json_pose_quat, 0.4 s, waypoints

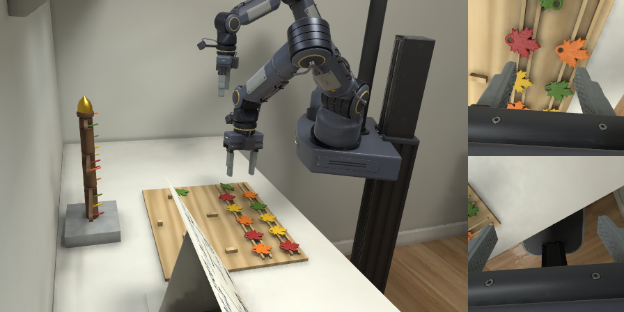R 446 3 286, 0 0 -100, 0 -100 0, 110. L 343 283 101, 1 10 -99, -84 -53 -6, 63. Base. Camera 252 1440 591, 9 -93 -36, -99 -12 6
{"right": {"position": [0.446, 0.003, 0.286], "rotation": [0.001, 1.000, 0.000, 0.000], "gripper": 0.110}, "left": {"position": [0.343, 0.283, 0.101], "rotation": [0.046, -0.875, 0.482, 0.022], "gripper": 0.063}, "base": [0.000, 0.000, 0.000]}

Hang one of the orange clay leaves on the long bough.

{"right": {"rotation": [0.000, 1.000, 0.000, 0.000]}, "left": {"position": [0.312, 0.263, 0.061], "rotation": [0.046, -0.841, 0.534, 0.071]}, "base": [0.001, 0.000, 0.000]}
